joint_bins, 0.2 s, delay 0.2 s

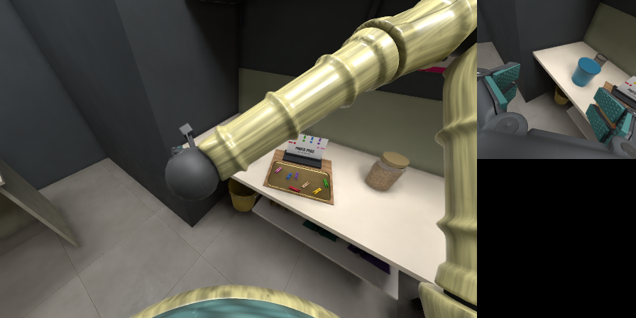R joints 130 14 78 138 58 85 121, 526 142 314, 85 20 -48, 21 -98 -4, 112. Torso joints 636. Camera 135 6 623, 77 6 -64, 8 -100 0

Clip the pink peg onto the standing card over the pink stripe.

122 135 118 122 131 131 132 164 128
